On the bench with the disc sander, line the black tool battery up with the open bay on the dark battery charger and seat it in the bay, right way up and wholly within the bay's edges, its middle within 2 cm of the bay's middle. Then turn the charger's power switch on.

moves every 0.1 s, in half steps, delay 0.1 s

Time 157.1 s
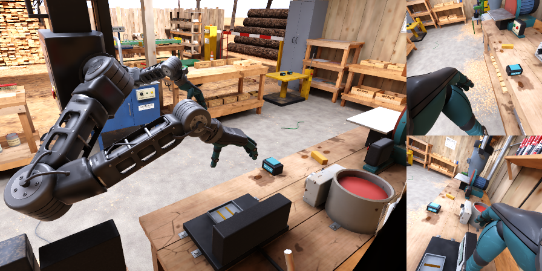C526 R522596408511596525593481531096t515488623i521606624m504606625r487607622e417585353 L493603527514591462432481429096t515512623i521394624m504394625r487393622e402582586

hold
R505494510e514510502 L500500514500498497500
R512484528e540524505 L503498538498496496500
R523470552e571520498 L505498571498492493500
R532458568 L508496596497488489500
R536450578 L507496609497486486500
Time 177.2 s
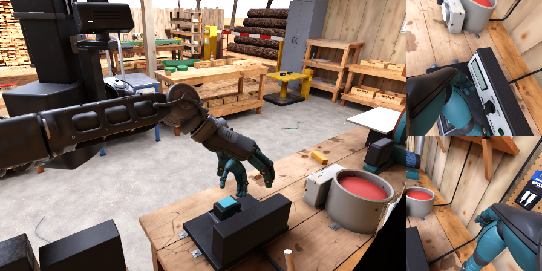C526 R525583371525596512591481464096t515488623i521606624m504606625r487607622e411547326 L527636420486558420424442472081t515502624i521405626m504405625r487404622e473614533

L497496486505474513500
L498498490505480510500
L498498493503488506500
hold
hold
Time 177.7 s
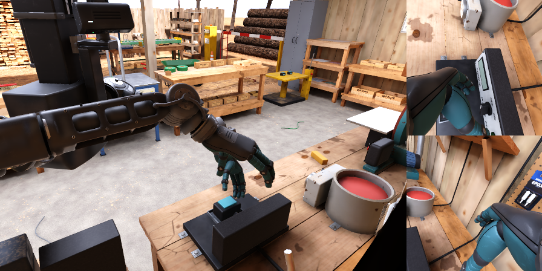C526 R525583371525596512591481464096t515488623i521606624m504606625r487607622e411547326 L527635417495560420435437457081t515502624i521405626m504405625r487404622e475612526

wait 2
Lt500502500i501497500m500498500r500508500
Lt500506500i502493500m501494500r501533491
Lt500509499i502493500m502491500r502551468
Lt500508499i502493499m502491500r502543451
Lr502519459
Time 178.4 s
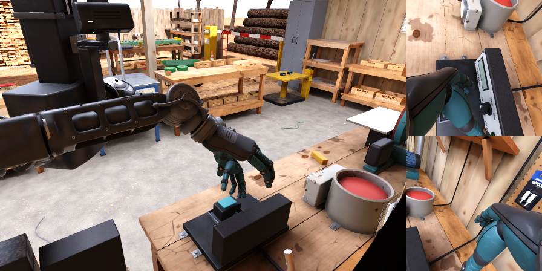C526 R525583371525596512591481464096t515488623i521606624m504606625r487607622e411547326 L527635417495560420435437457093t515507624i523398625m505400626r488440610e475612526

Lr501504477
Lr500500492
Lr500501496
L501504499t500484502i500512501m500511500r500500498
L503508497e501496499
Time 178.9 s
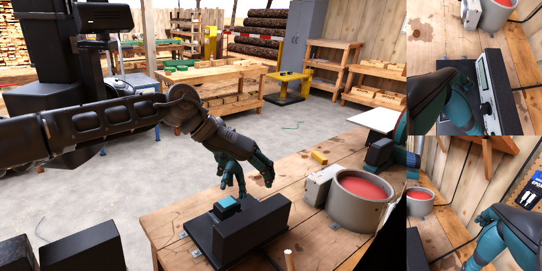C526 R525583371525596512591481464096t515488623i521606624m504606625r487607622e411547326 L527635417495560420435437457096t515512623i524396625m506394626r490460567e475612526

L503516494i500511500m500511500
L504520493t500492499i500508499m500511500
L503524491t500492499i500509499m500512499
L504524490t500490500i500511500m500512500
L504526490t500489500i500512500m500512500
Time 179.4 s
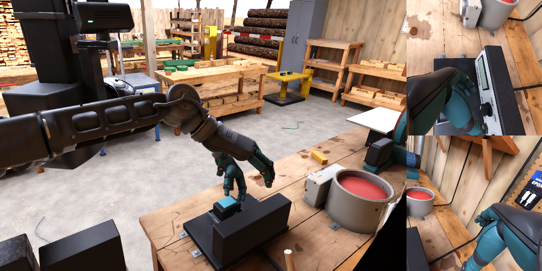C526 R525583371525596512592481464096t515488623i521606624m504606625r487607622e411547326 L527639415495560420435437457063t515492624i524414625m506413625r490460566e474613524

L505528489t500489500i500512500m500512500
L504526487t500491500i500511500m500512500
L502524486t500492500i500505500m500505500
L502522483t500497500i500503500m500504500
L502522483t500500499m500501500
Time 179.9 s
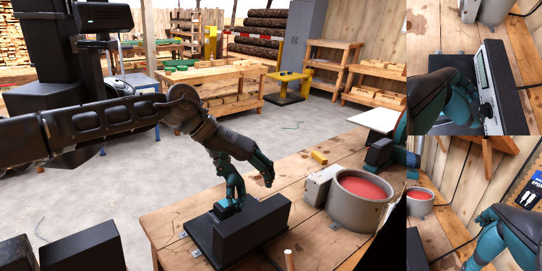C526 R525583371525596512591481464096t515488623i521606624m504606625r487607622e411547326 L528646412495560420435437457032t515477625i524431625m506430625r490460566e473615521

L501520482t500494498i500505499m500505499r500500499
L500518483t500499500i500501500m501500500r500501500
L500516483t500494499i500502499m500502499r500500499
L500512486t500501501i500498500m500498500r500500501
L500508489
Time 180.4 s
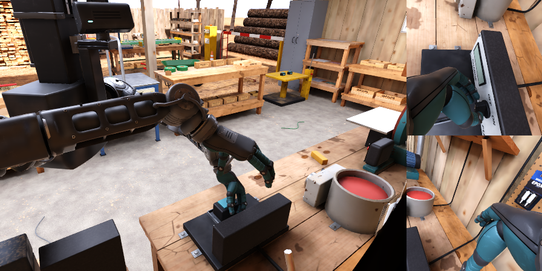C526 R525583371525596512591481464096t515488623i521606624m504606625r487607622e411547326 L528651408495560420435437457025t515473624i524433625m506433625r490460566e473617517

hold
L500502500t500501500
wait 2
Lt500495500i500503500m500504500
hold
Li500503500m500504500
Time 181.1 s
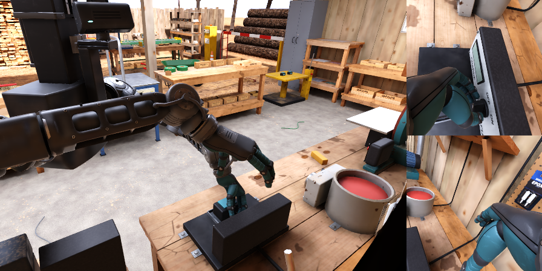C526 R525583371525596512591481464096t515488623i521606624m504606625r487607622e411547326 L528652406495560420435437457026t515473624i524433625m506432625r490460566e472617516

Lt500496500i500503500m500504500
Li500503500m500504500
Lt500496500i500503500m500504500
Lt500496500i500504500m500504500
Lt500496500m500504500
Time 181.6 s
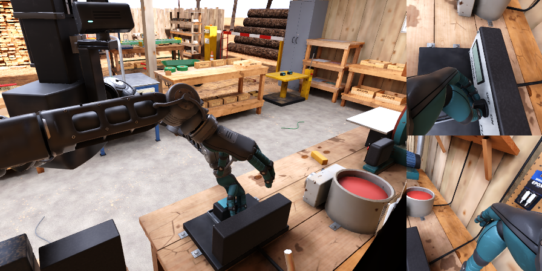C526 R525583371525596512591481464096t515488623i521606624m504606625r487607622e411547326 L528652406495560420435437457013t515467624i524438625m506439625r490460566e472617516

Lt500501500i500504500m500504500
Li500499500m500502500
Lt501483494i499506498m500506497r500500498
Lt504467486i497513495m499512493r500500497
Lt506459478i497519492m499519489r500500497
Lm499519489r500500497
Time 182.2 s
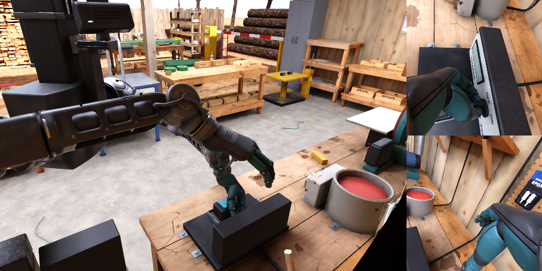C526 R525583371525596512591481464096t515488623i521606624m504606625r487607622e411547326 L528652406495560420435437457007t515464624i523441625m506443625r490460565e472617516

L500500500503500497500t505461478i497519491r500500497
L500498497507500487500r500500497e506490500
L500496494513500477500r500500497
L498494493519500468500m501515492r500499497
L497492492522500465500
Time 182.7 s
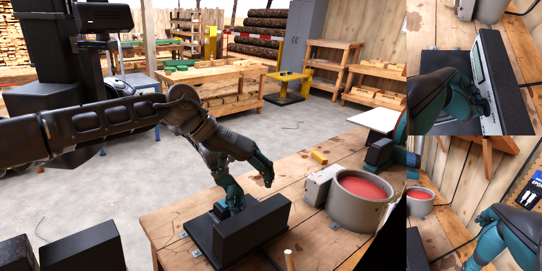C526 R524583371524596512592481464096t515488623i521606624m504606625r487607622e411547326 L528652407500564423431444454004t519464624i528442624m504446623r490460560e473616516

L498494490522500463500
L497494489522502463500t498461478i491521490m499514492r500499498
L497494489522502463500
L497496489522500463500e505484474
L497496486522500463500m496514492r500499499
